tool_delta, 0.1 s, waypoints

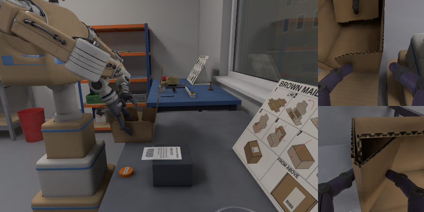R -130 306 781, 43 89 17, 4 -21 98, 44, tips 0 -29 147, 0 32 148. L -186 304 1006, 18 61 -77, -98 17 -9, 61, tips 0 39 146, 0 -38 146. Base. Camera 364, -1 26 97, 100 3 0

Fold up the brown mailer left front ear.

R503497506502501500485t500526492i500456481 L501500502500500500501t500500500i500499500 B500500500
